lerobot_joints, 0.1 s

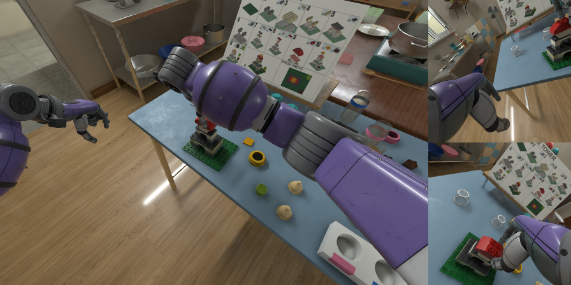R joints 87 1 -66 72 24 -108 90, 568 14 899, -12 0 -99, 78 -61 -10, 17, tips 14 24 124, 15 67 125, 7 45 62, -10 43 56. L joints 43 43 -3 99 50 -75 -6, 531 340 888, 0 0 -100, -97 26 0, 27, tips 14 -18 124, 15 -76 125, 7 -43 74, -10 -41 66. Torso joints 439. Base. Head 0 52. Camera 158 0 1315, 62 0 -79, 0 -100 0
{"right_j1.pos": 86.9, "right_j2.pos": 1.3, "right_j3.pos": -66.1, "right_j4.pos": 72.3, "right_j5.pos": 23.6, "right_j6.pos": -107.7, "right_j7.pos": 89.8, "right_grip.pos": 17, "right_thumb_x.pos": 14.4, "right_thumb_y.pos": 24.0, "right_thumb_z.pos": 124.3, "right_index_x.pos": 15.3, "right_index_y.pos": 66.6, "right_index_z.pos": 124.9, "right_middle_x.pos": 6.9, "right_middle_y.pos": 44.7, "right_middle_z.pos": 62.5, "right_ring_x.pos": -9.9, "right_ring_y.pos": 43.2, "right_ring_z.pos": 56.0, "left_j1.pos": 42.9, "left_j2.pos": 43.3, "left_j3.pos": -3.3, "left_j4.pos": 99.0, "left_j5.pos": 50.0, "left_j6.pos": -75.0, "left_j7.pos": -5.7, "left_grip.pos": 28, "left_thumb_x.pos": 14.4, "left_thumb_y.pos": -17.8, "left_thumb_z.pos": 124.3, "left_index_x.pos": 15.0, "left_index_y.pos": -75.7, "left_index_z.pos": 125.1, "left_middle_x.pos": 6.5, "left_middle_y.pos": -43.3, "left_middle_z.pos": 74.3, "left_ring_x.pos": -9.8, "left_ring_y.pos": -40.7, "left_ring_z.pos": 65.6, "t1.pos": 438.7, "forward.pos": 0.0, "left.pos": 0.0, "turn_left.pos": 0.0, "pan.pos": 0.0, "tilt.pos": 52.1}

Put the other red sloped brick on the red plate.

{"right_j1.pos": 87.1, "right_j2.pos": 1.4, "right_j3.pos": -65.9, "right_j4.pos": 72.5, "right_j5.pos": 23.7, "right_j6.pos": -108.0, "right_j7.pos": 89.7, "right_grip.pos": 19, "right_thumb_x.pos": 14.4, "right_thumb_y.pos": 22.0, "right_thumb_z.pos": 124.3, "right_index_x.pos": 15.4, "right_index_y.pos": 66.9, "right_index_z.pos": 124.8, "right_middle_x.pos": 6.9, "right_middle_y.pos": 44.7, "right_middle_z.pos": 62.5, "right_ring_x.pos": -9.9, "right_ring_y.pos": 43.3, "right_ring_z.pos": 56.0, "left_j1.pos": 42.9, "left_j2.pos": 43.3, "left_j3.pos": -3.3, "left_j4.pos": 99.0, "left_j5.pos": 50.0, "left_j6.pos": -75.0, "left_j7.pos": -5.7, "left_grip.pos": 28, "left_thumb_x.pos": 14.5, "left_thumb_y.pos": -17.4, "left_thumb_z.pos": 124.3, "left_index_x.pos": 15.0, "left_index_y.pos": -75.8, "left_index_z.pos": 124.9, "left_middle_x.pos": 6.5, "left_middle_y.pos": -43.3, "left_middle_z.pos": 74.4, "left_ring_x.pos": -9.9, "left_ring_y.pos": -41.0, "left_ring_z.pos": 65.5, "t1.pos": 438.7, "forward.pos": 0.1, "left.pos": -0.1, "turn_left.pos": 0.0, "pan.pos": -0.1, "tilt.pos": 51.9}
